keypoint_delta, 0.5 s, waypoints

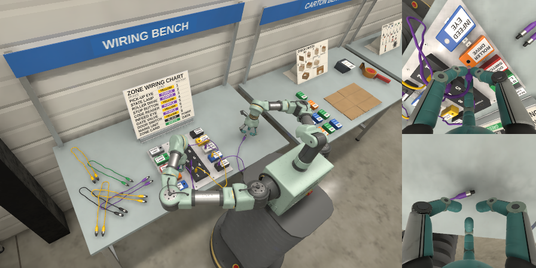R 427 1268 1074, 0 100 0, 98 0 20, 30, tips 0 -23 132, 20 11 132, -20 12 132. L -21 1227 746, 0 100 0, -94 0 -33, 9, tips 0 11 146, 10 -5 147, -12 -7 146. Base. Camera 1332, 7 77 63, 100 -9 0

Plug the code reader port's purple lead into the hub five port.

R496530509496501507506500497t500499500i500500500m500500500 L500510497509500503493500497t500489494i484509490m514508492 B500500500
